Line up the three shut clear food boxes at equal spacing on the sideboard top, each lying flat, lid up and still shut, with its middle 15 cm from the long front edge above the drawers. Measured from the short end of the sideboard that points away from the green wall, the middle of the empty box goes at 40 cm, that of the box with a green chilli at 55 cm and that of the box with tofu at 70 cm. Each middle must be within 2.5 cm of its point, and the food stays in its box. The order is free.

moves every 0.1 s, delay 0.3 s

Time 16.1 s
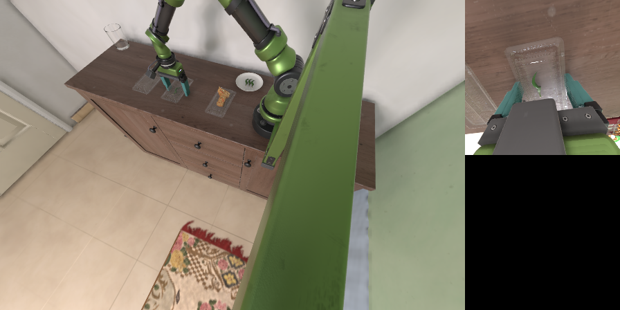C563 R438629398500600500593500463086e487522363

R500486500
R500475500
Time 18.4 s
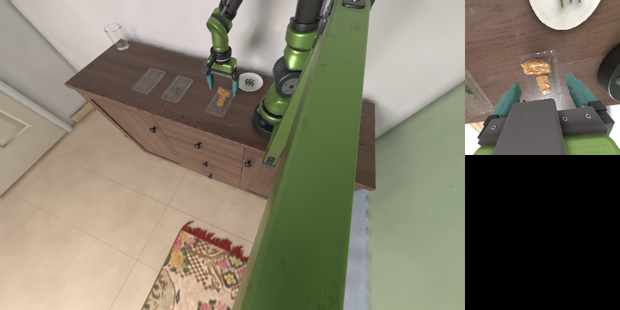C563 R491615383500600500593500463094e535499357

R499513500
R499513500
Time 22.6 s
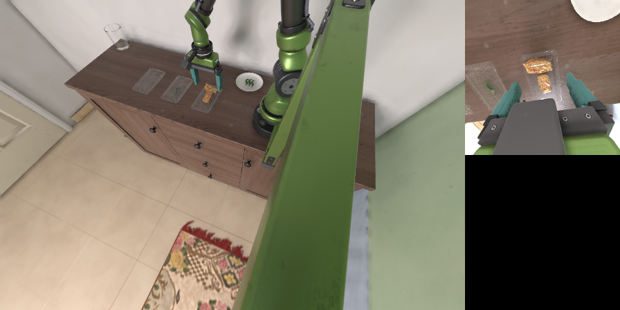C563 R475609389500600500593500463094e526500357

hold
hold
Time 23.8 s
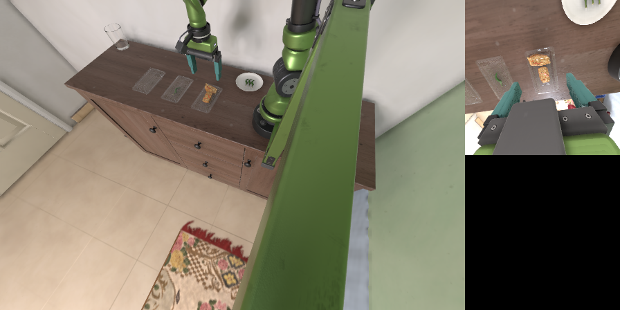C563 R475601389500600500593500463094e530499357

done
